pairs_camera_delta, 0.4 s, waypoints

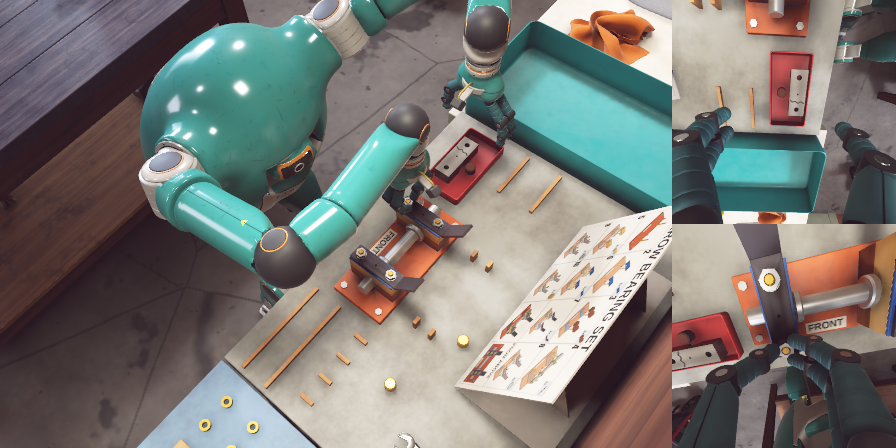R 141 -48 1292, 11 48 87, -77 59 -23, 7, tips 0 -13 145, 12 12 146, -12 11 146. L 267 -200 1278, 10 49 87, -74 -55 40, 115, tips 0 66 145, 12 -65 147, -12 -65 147. Base. Camera 1209, -11 -49 -86

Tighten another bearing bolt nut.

R: position x=+0 y=+1 z=-2 rotation rx=+5.7 ry=+24.5 rz=+44.6 grip=-7 thumb thumb_x=+0 thumb_y=+10 thumb_z=-4 index index_x=+0 index_y=-6 index_z=-2 middle middle_x=+0 middle_y=-7 middle_z=-3 | L: position x=+0 y=+0 z=+0 grip=+1 thumb thumb_x=+0 thumb_y=+0 thumb_z=+0 index index_x=+0 index_y=+0 index_z=+0 middle middle_x=+0 middle_y=+0 middle_z=+0 | base forward=+0 left=+0 turn_left=+0.0
